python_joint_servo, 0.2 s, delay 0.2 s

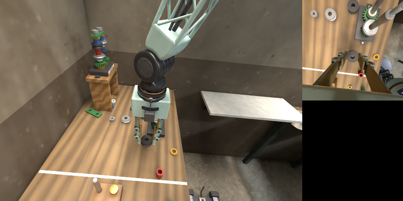R joints -26 35 121 0 24 55, 610 286 78, 0 0 -100, -48 -88 0, 47. Torso joints 143. Base. Camera 301 462 566, 68 -39 -62, -44 -89 8
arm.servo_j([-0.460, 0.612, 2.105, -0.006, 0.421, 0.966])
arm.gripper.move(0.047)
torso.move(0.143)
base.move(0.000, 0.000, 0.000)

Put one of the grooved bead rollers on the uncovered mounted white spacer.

arm.servo_j([-0.435, 0.491, 2.037, -0.003, 0.614, 0.939])
arm.gripper.move(0.035)
